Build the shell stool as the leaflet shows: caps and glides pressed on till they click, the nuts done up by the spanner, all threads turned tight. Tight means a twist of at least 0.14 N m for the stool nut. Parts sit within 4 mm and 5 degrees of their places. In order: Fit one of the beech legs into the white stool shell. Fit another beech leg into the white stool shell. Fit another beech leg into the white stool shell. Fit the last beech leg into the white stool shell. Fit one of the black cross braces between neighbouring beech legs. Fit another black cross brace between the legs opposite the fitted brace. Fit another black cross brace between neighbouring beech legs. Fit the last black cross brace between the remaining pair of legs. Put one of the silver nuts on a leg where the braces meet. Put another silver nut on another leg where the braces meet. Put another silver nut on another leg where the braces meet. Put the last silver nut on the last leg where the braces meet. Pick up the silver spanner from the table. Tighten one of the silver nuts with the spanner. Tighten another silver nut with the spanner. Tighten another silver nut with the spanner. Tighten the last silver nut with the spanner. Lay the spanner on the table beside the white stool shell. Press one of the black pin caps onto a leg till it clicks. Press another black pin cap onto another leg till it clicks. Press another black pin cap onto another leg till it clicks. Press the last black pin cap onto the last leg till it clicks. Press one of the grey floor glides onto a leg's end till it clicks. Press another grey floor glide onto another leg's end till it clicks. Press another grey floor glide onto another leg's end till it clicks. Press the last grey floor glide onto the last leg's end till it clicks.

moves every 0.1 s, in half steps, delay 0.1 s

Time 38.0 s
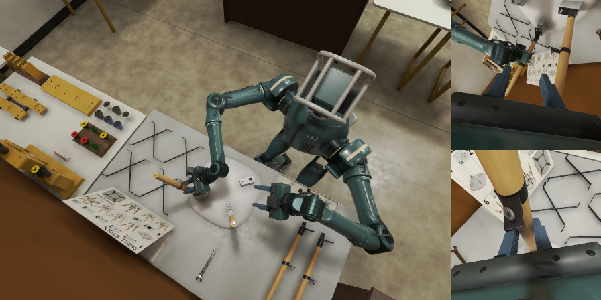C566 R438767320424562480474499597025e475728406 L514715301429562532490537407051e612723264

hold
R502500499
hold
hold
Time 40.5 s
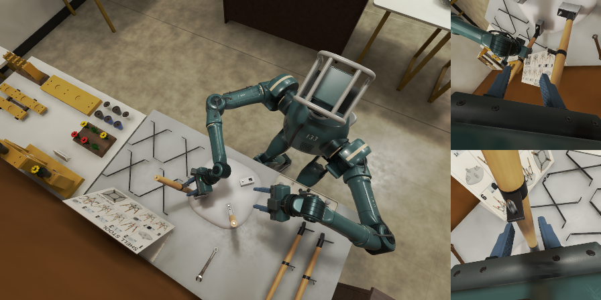C566 R442770321424562480474499597042e475729406 L514718298427562528504544410051e616724264

R516488504 L508546461533448486500
R505496501 L511548459533446486500
L512550461534446487500
L514552460534446487500
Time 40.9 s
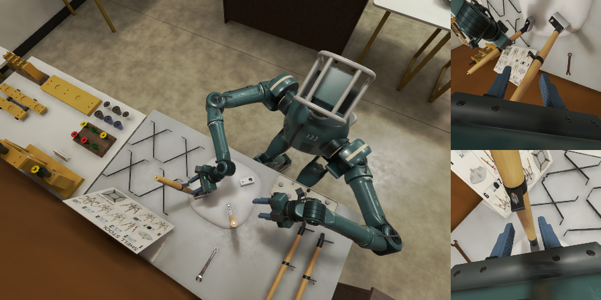C566 R445767322424562480474499597042e475728407 L516729289425565514541562433051e622728264

L514550460532446488500
L515550462533444490500
L518552462533444490500e523504503
L520552463533444490500
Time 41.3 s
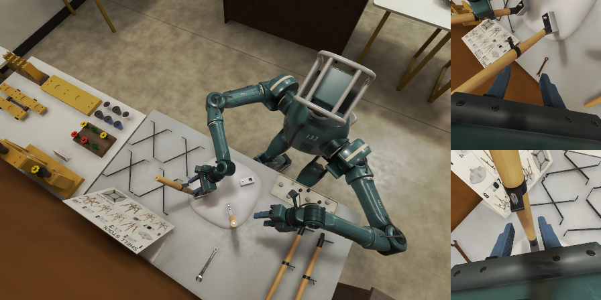C566 R445767322424562480474499597042e475728407 L519740280427569501566570474051e627730264

L523552464533444493500
L524554465533444493500
L524554465530444492500
L524554465530442492500
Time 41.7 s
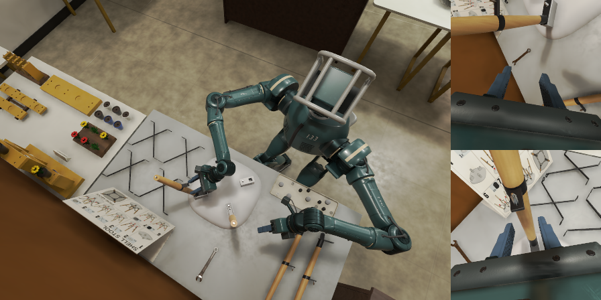C566 R445767322424562480474499597042e475728407 L524752272434574490571567522051e631732264

L525556467531442494500
L528554468529442495500
L530554471528442496500
L528554472528442496500
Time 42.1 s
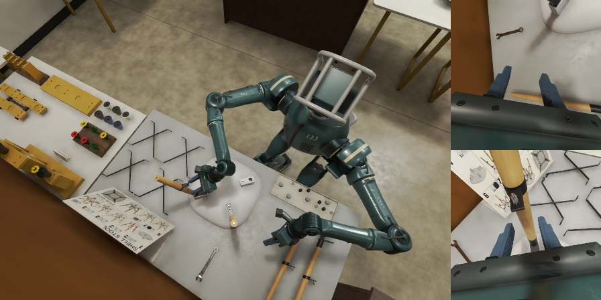C566 R445767322424562480474499597042e475728407 L530764265444581481555554564051e633735265

L531556473528440496500
L532554475528440496500
L533554477525440495500e503504501
L531554478523440496500e500502500
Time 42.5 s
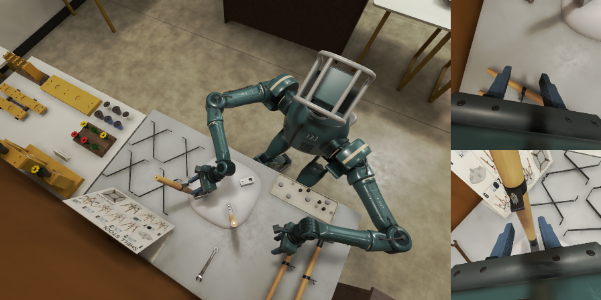C566 R445767322424562480474499597042e475728407 L536776259457587476520535591051e634737265

L532552479523440496500
L535556480523438496500
L534554483521438497500
L533552486521438497500
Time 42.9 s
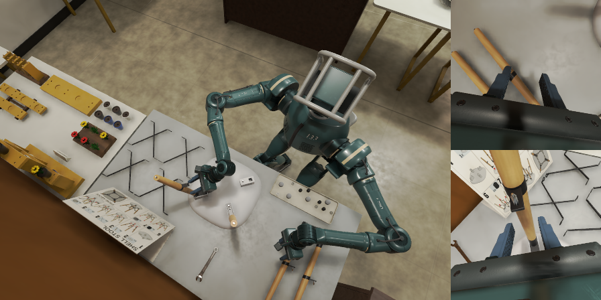C566 R445767322424562480474499597042e475728407 L543788255470592476477518596051e634739265

L533552486520438498500
L534552487519438496500
L532550488519442496500
L527546491517446497500
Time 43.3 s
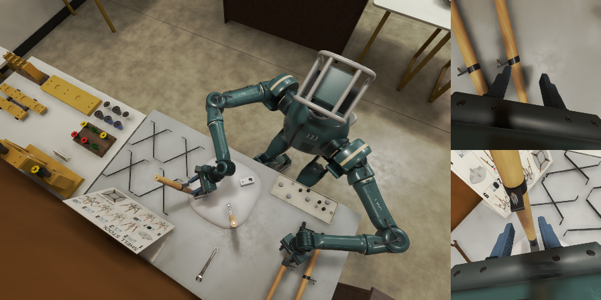C566 R445767322424562480474499597042e475728407 L551800252483596480436505576051e634742265

L524536493512456497500
L518526495508466498500
L510514497503482498500
L503504501502494499500
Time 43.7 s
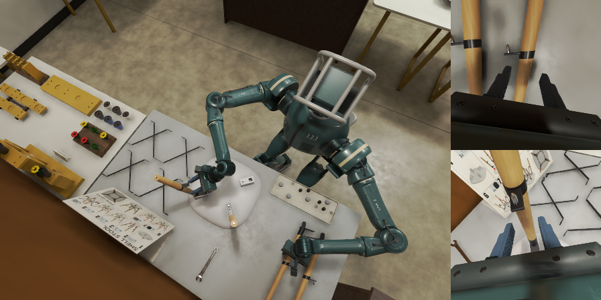C566 R445767322424562480474499597042e475728407 L555807250490598484415500553051e634743265

hold
hold
hold
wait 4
L498514497e496494498
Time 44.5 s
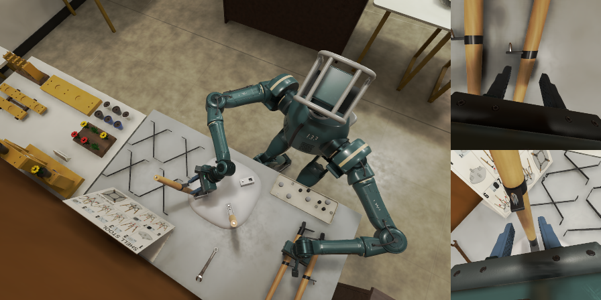C566 R445767322424562480474499597042e475728407 L555807250491598485415500553051e634743265

L496528493
R499500498 L495540491
L495546491
L496540493
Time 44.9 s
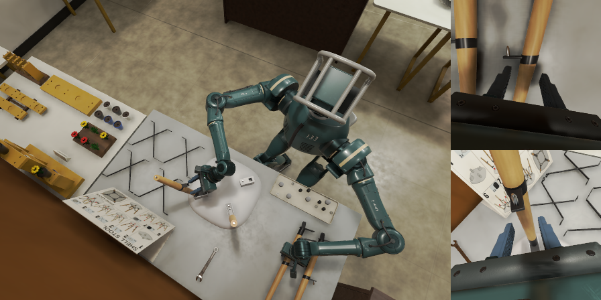C566 R445767322424562480474499597042e475728407 L554815248491598485415500553051e632744264

L498524497
L499510498
hold
L500500500
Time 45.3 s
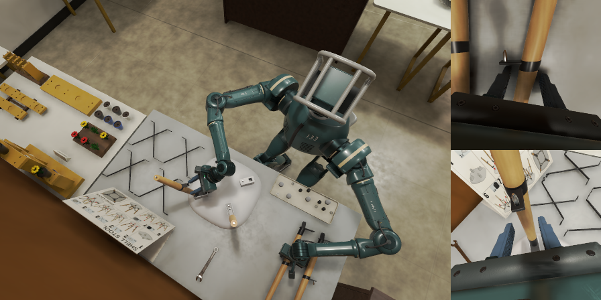C566 R445767322424562480474499597042e475728407 L554819248491598485415500553051e631745264

L500500500500502500460
L500500500500502500460
L500500500500500500460
L500500500500500500460
hold
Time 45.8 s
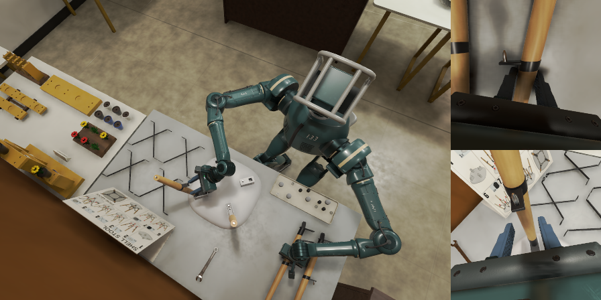C566 R445767322424562480474499597042e475728407 L554819248490598485416500553028e631745264

hold
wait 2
R509498495498486497508 L500472500
R519494489498472492500 L499442503501502502500
R530488485498458489500 L493420516502510508500
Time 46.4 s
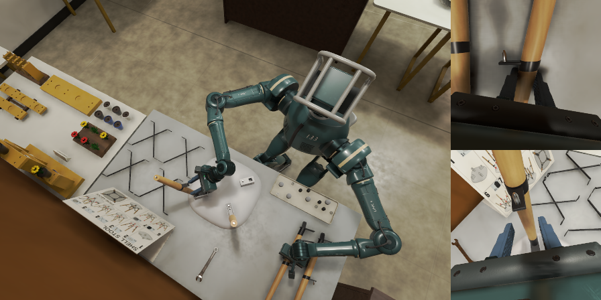C566 R446767321427563474467500595050e474728410 L554815248490598485416500554028e632744264

R539486480497448488500 L486416531506518515500
R547482478497442488500e489496553 L480420553512530525500
R552482482496440489500e490498552 L475426572515542535500
R556478484492440491500 L477432580516546539500
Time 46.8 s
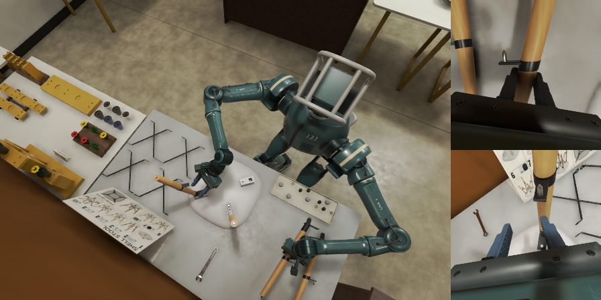C566 R455764317448568448433506574050e471727421 L551797257474596495428485568028e641741267

R557478486491438492500 L481432583517548541500
R559478489489438493500 L485432582517546541500
R562476495487440494500 L487430581517544541500
R564474500484440496500 L488428583516546544500
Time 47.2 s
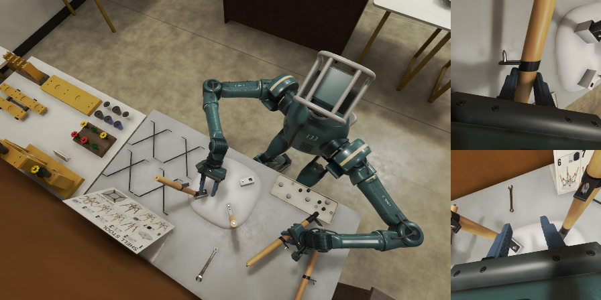C566 R468759314482565426408516536050e470731430 L547782275449584519465459584028e651741271

R567472505482440497500 L488428583514546545500
R568472510481442499500 L485428582513544543500
R569472516479442500500 L481428583515544542500
R568474521477440500500 L472428583513546543500
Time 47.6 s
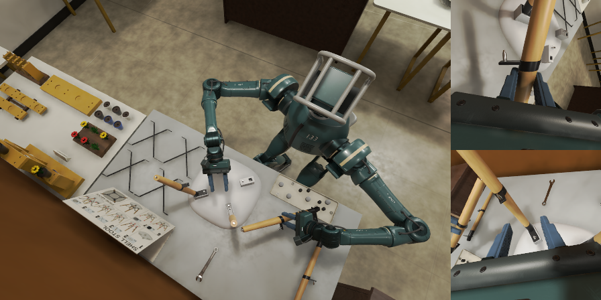C566 R483752315518554418402519491050e469739434 L545767294437561547510447584028e653741273

R566472527476440498500 L466428582513546543500
R567472533476442498500e500530496 L463426584511546542500e439494470
R568472537473442497500e504544491 L460426583511546542500
R559472542473444497500e506556483 L463426584511546542500
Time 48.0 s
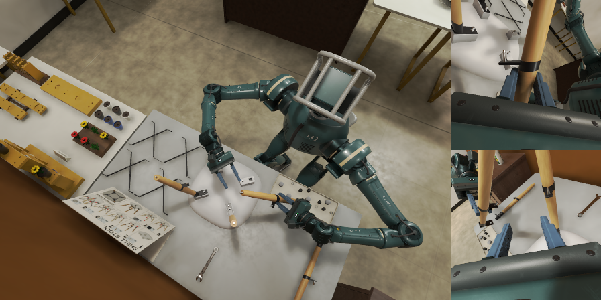C566 R498746322554539425416514447050e470749434 L537751312443537573555451568028e640740267

R552476546472444495500e508550477 L465428584511546542500
R550474552470444496500 L473430582510544541500
R549476553469446495500 L480438574509540536500
R548480548474452494500 L485450559508532530500
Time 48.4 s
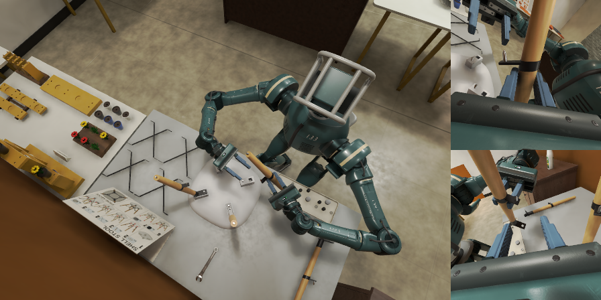C566 R511739334585520451451498413050e471759429 L530734333467514593589472536028e619741262

R549486537478460494500 L490462543507524524500
R552496514487476498500 L497480523
R550504494 L500494507502504503500
R532504491
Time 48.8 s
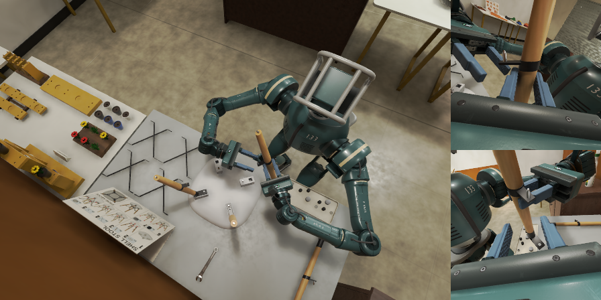C566 R520738338593514467468490406050e473763423 L529729339476508597595481525028e610743262

hold
hold
R499500498
R502500499
R510504497499500498500
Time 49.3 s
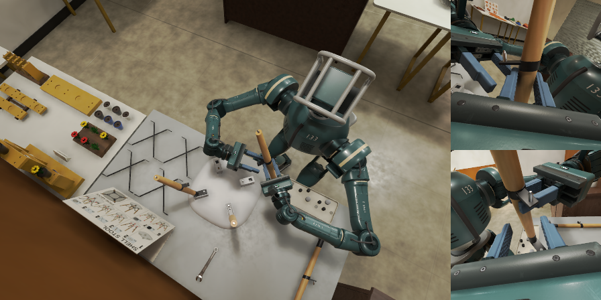C566 R523738337593514467468490406050e473763423 L529729338477508597595481524028e610743262

R520508495
R528510493
R533510490
R537510488
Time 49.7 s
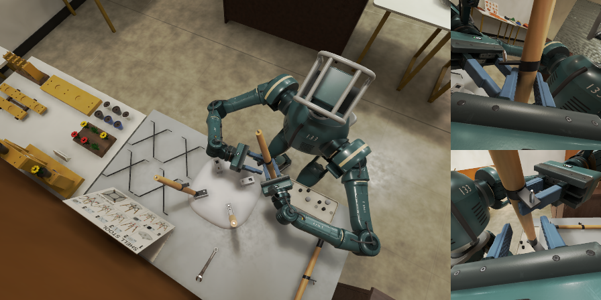C566 R528740336593514466468490406050e474765422 L529729338477508597595481524028e610743262

R536508486
R526504490
R518502495
hold
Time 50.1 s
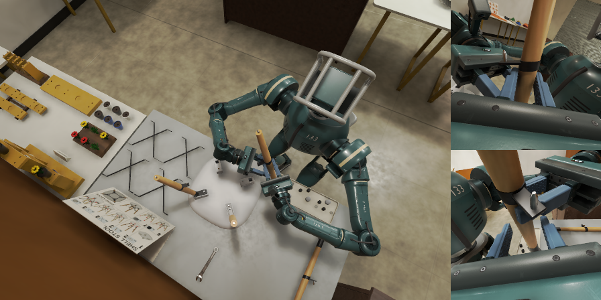C566 R534741333593514467468490406050e475766419 L529729338477508597595481524028e610743262

R503500501500498500500
R500500500500498500460
R500500500500500500460
R500500500500500500460
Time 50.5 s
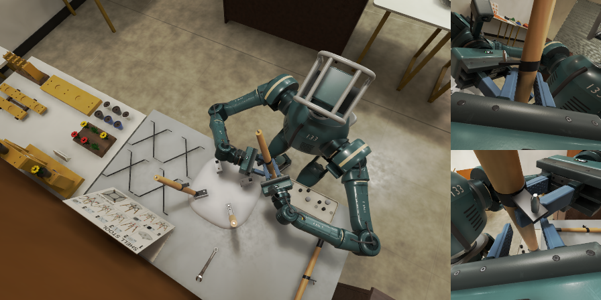C566 R535741333594513467469490406039e475766418 L529729338477508597595481524028e610743262

R500500500500500500465
hold
hold
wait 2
L500500500500500500523
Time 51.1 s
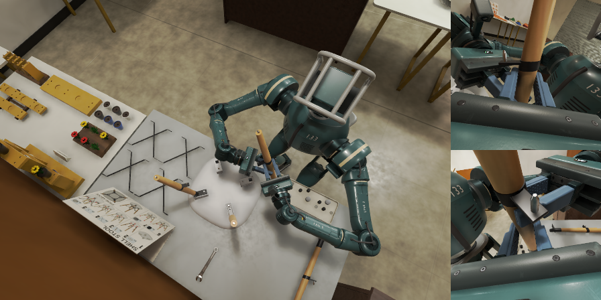C566 R535741333594513467468490406025e475766418 L529729338477508597595481524028e610743262

hold
hold
hold
hold
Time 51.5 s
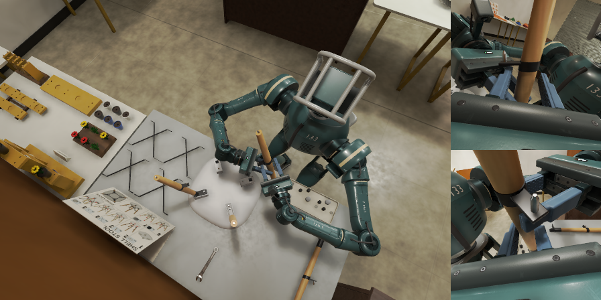C566 R535742333594514467468490406025e475766418 L529729338477508597595481524051e610743262

hold
hold
L504498479
L510498457
L512496449
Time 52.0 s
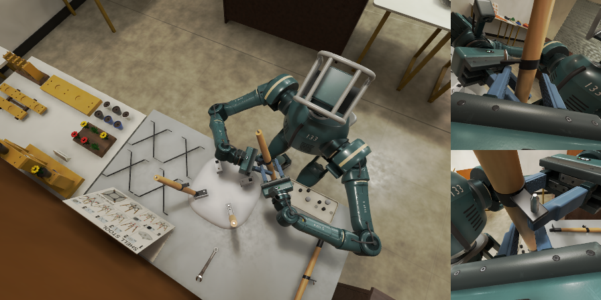C566 R535742333594513467468490406025e475766418 L530729334477508597595481524051e613743262

L511496455
L507498473
hold
hold
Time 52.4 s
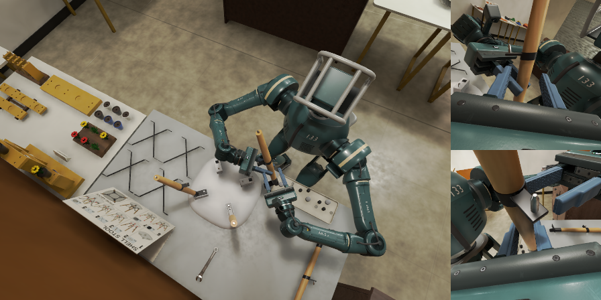C566 R535742333594513467468490406025e475766418 L532728328477508597595481524051e615743262

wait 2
B499500499
B497502491
B493505477
B488508462
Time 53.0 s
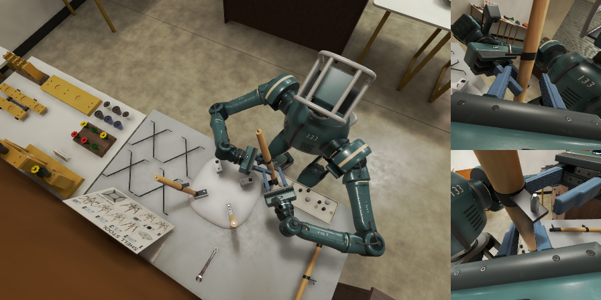C566 R535742335592513464465490407025e477766422 L531728329480508598596481521051e613743262

B484511449
B481513439
B480515433
B480515432
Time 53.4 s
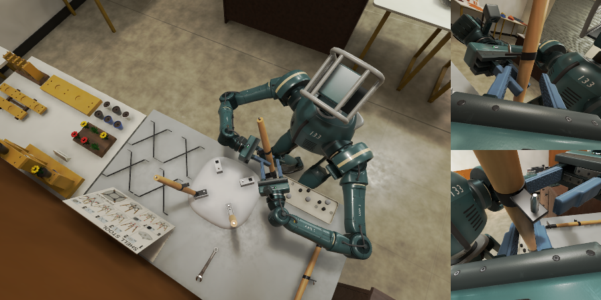C566 R535742346585513448449490414025e494766442 L530728341498508600598481504051e599743260

B481514435
B482513441
B486510452
B490507466
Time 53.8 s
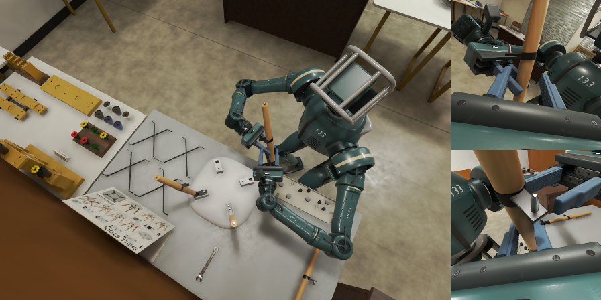C566 R537741356574514434435490425025e514766458 L532728353516508598597481486051e584743260

B495504482
hold
hold
hold
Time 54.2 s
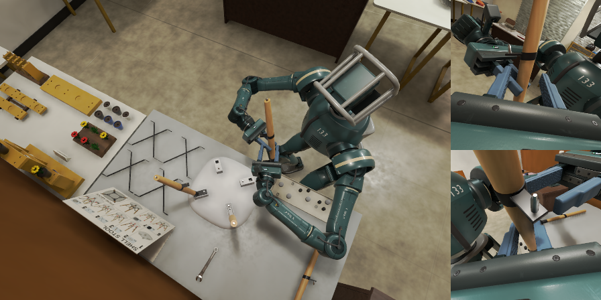C566 R537742358572513432432490427025e517766460 L532728354519508598597481483051e581743260

hold
hold
R500500500 L494498469499496498500
R497502499501500502500 L485496435496490498500
R490516494508494509500 L481496407496486498500
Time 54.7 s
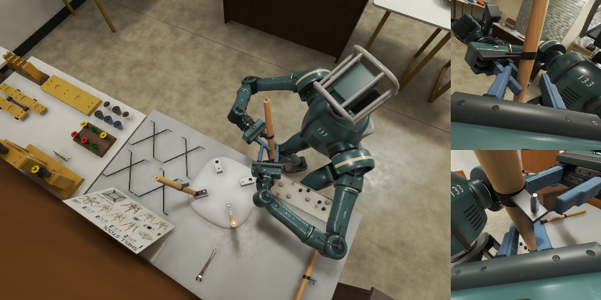C566 R537742358572514432432490427025e517766460 L531728350516509598597480486051e585743259

R478530490513488518500 L480496396496486498500
R461544492518480527500 L481498407496486498500
R448552502521472532500 L487498429496490498500
R442550515521466529500 L494498462499494498500
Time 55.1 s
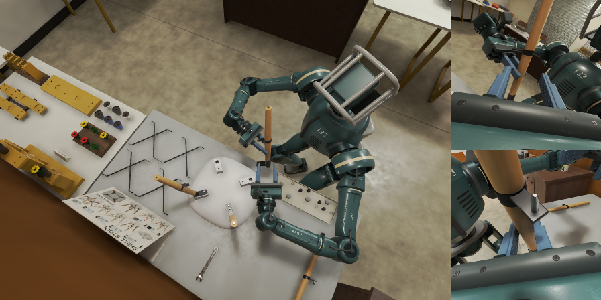C566 R531749357576532443444488418025e514758451 L527727329506511599598478497051e593743256

R442542524519466526500 L498498489
R447532521513476518500
R456526512505488513500
R473516506502496508500
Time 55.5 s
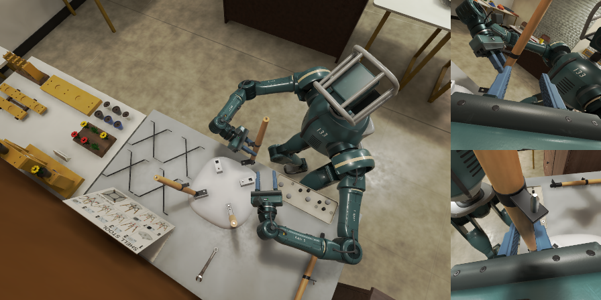C566 R518758361578551464464491407025e512752441 L526727326504511599597478498051e593743256

hold
hold
hold
hold
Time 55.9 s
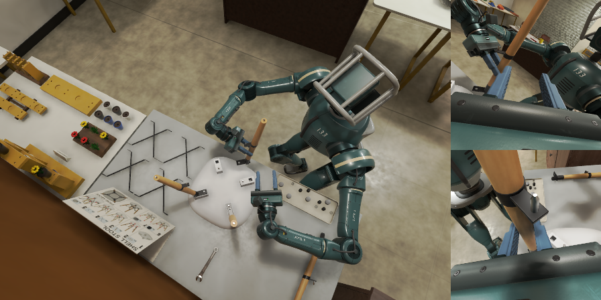C566 R516759361577553465465490407025e512751441 L526727326504511599597478498051e593743256

hold
hold
R497498499
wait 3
R509502479499496503500
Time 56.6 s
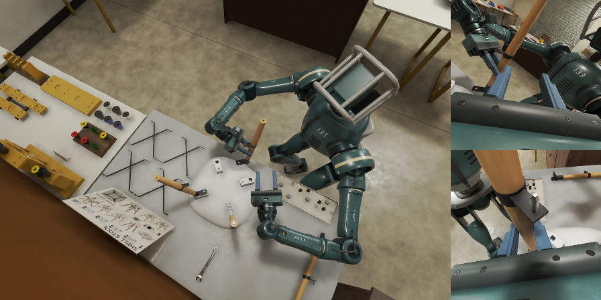C566 R516759361577553465465490407025e512751441 L526727326504511599597478498051e593743256

R515504454500494504500
R522506434501490506500 L499500498
R525508428501488509500
R523514436501490509500
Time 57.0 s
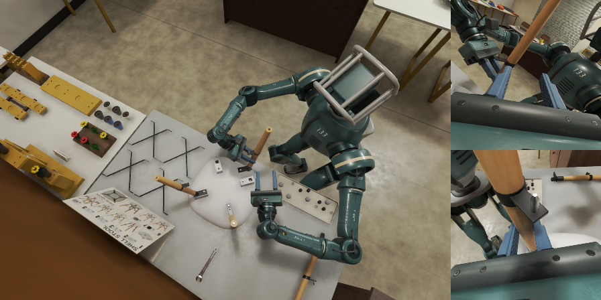C566 R520761348577557471472489405025e513748427 L526727326504511599597478498051e593743256

R518520451499494505500
R508522474499496503500
R502522492
R500516500
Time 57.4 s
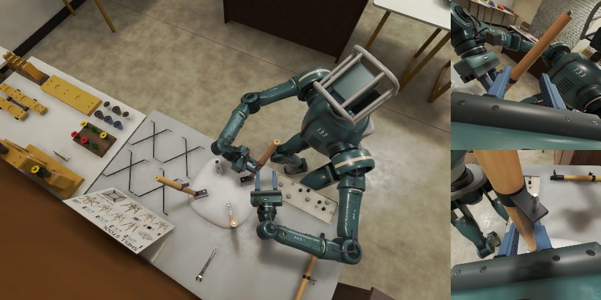C566 R523766341576559474476488404025e515749420 L526727326504511599598478498051e593743256

R499508503
R498504501
R500500500
hold
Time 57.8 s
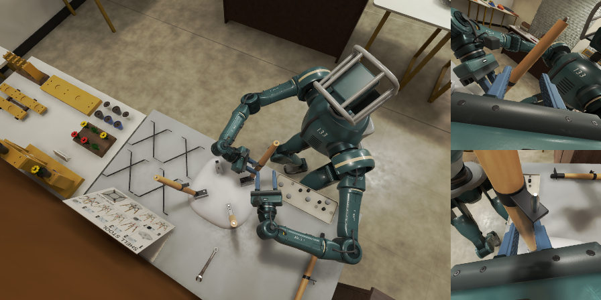C566 R523767341576559474476488404025e515750421 L526727326504511599597478498051e593743256

hold
R500516500
R500532500
R498530501
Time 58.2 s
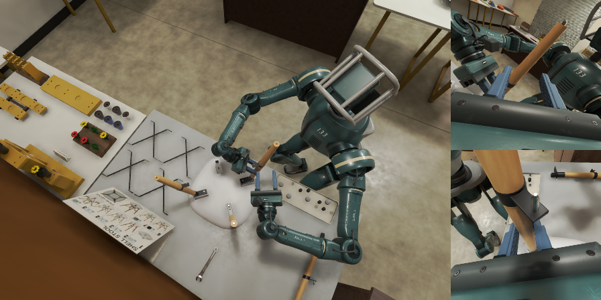C566 R523770341576559474476488404025e515751421 L526727326504511599597478498051e593743256

R498518501
R500510500
hold
hold
R500502500500500500516
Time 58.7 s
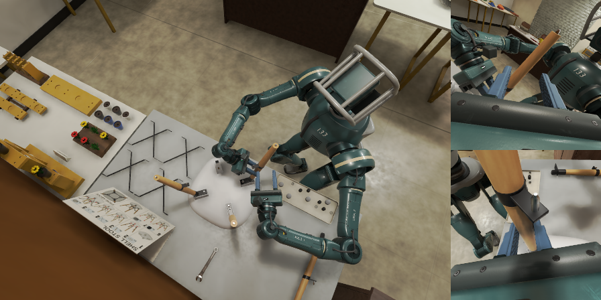C566 R523773342576559474476488404025e516753421 L526727326504511599598478498051e593743256

R500500500
hold
hold
hold
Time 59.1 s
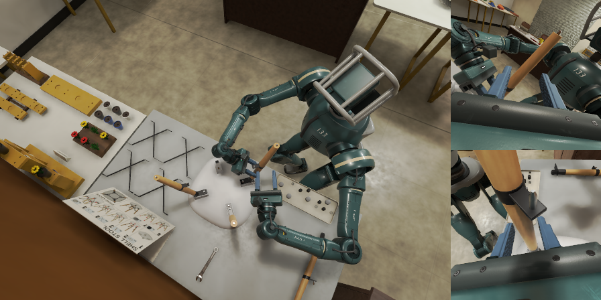C566 R523773342576559474476488404041e516753421 L526727326504511599597478498051e593743256

hold
hold
R487490505 L500516484493494488500
R473480509 L501534465487488473500
R471476510 L503550445483482462500
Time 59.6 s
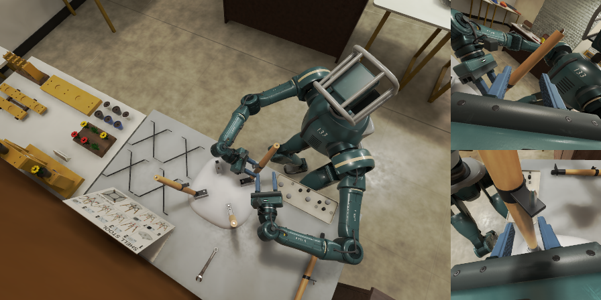C566 R520770343576559473476488404041e515751421 L526730323501516599595469504051e596742256

R475478509 L505562433478476453500
R483486507 L510568425476474449500
R494496501 L513570423476474447500
L516572419476472447500
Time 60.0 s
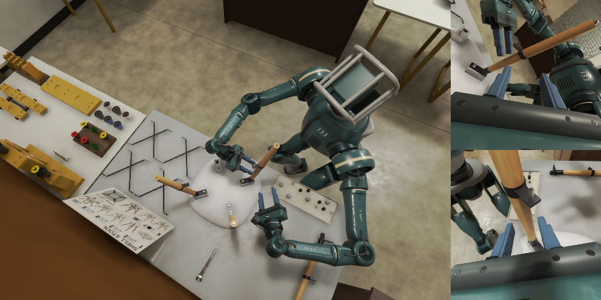C566 R516767344576559474476488404041e515748419 L528747304491536593569435532051e605742254

L519572420476470449500
L525572419476470449500
L529574419477470448500
L533574417477468448500
